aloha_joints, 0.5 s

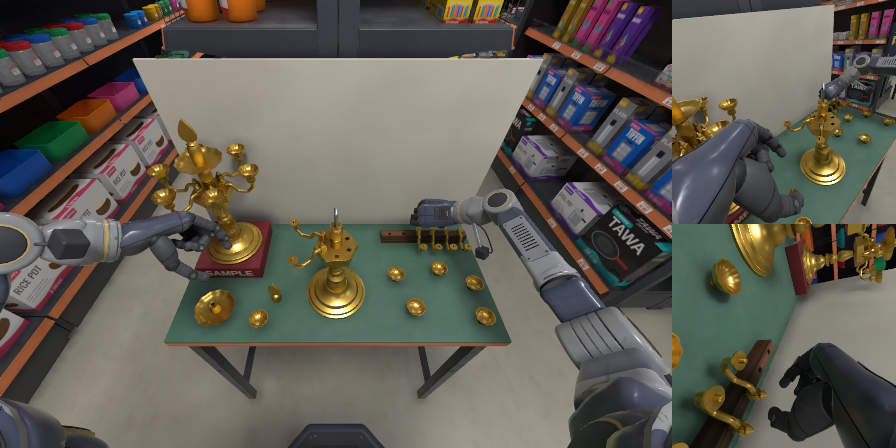R joints 44 58 -65 51 97 -57 -118, 663 -255 88, 61 3 -79, 0 100 4, 15, tips 15 26 124, 15 68 125, 7 43 74, -10 40 66, -22 39 59. L joints 91 64 -70 118 103 -71 5, 387 211 292, -6 -52 -85, -90 40 -18, 32, tips 15 -14 124, 15 -79 125, 6 -43 74, -10 -40 66, -21 -39 59. Torso joints 593. Base. Head 0 47. Camera 114 0 674, 68 0 -73, 0 -100 0
[1.581, 1.114, -1.229, 2.052, 1.804, -1.240, 0.079, 0.33, 0.015, -0.014, 0.124, 0.015, -0.079, 0.125, 0.006, -0.043, 0.074, -0.010, -0.040, 0.066, -0.021, -0.039, 0.059, 0.767, 1.004, -1.138, 0.887, 1.696, -1.003, -2.051, 0.16, 0.015, 0.026, 0.124, 0.015, 0.068, 0.125, 0.007, 0.043, 0.074, -0.010, 0.040, 0.066, -0.022, 0.039, 0.059, 0.593, 0.000, 0.000, 0.000, -0.001, 0.819]

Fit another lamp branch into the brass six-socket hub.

[1.579, 1.116, -1.227, 2.051, 1.806, -1.241, 0.081, 0.33, 0.015, -0.014, 0.124, 0.015, -0.079, 0.125, 0.006, -0.043, 0.074, -0.010, -0.040, 0.066, -0.021, -0.039, 0.059, 0.752, 0.994, -1.144, 0.852, 1.706, -0.992, -2.096, 0.15, 0.015, 0.028, 0.124, 0.015, 0.066, 0.125, 0.007, 0.043, 0.074, -0.010, 0.040, 0.066, -0.021, 0.039, 0.059, 0.592, 0.000, 0.000, 0.000, -0.002, 0.819]
